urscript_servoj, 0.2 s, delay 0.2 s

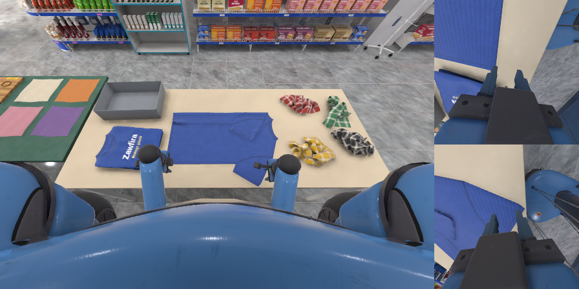R joints 11 -23 138 2 -108 80, 304 -251 102, 14 0 -99, -99 0 -14, 41. L joints 8 -16 134 1 -110 -98, 344 250 102, 14 0 -99, -99 0 -14, 40. Torso joints 704. Base. Head 0 62. Camera 95 2 810, 47 0 -88, 0 -100 0
servoj([0.1900, -0.3968, 2.4156, 0.0286, -1.8815, 1.3920]) # right
rq_move(145) # right
servoj([0.1433, -0.2796, 2.3328, 0.0244, -1.9114, -1.7052]) # left
rq_move(147) # left
set_torso([0.704])
set_base([0.000, 0.000, 0.0000])
set_head([0.0018, 1.0827])

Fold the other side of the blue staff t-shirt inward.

servoj([0.1977, -0.3973, 2.4151, 0.0316, -1.8807, 1.3855]) # right
servoj([0.1374, -0.2808, 2.3352, 0.0217, -1.9118, -1.7003]) # left
set_base([0.005, 0.028, -0.0001])
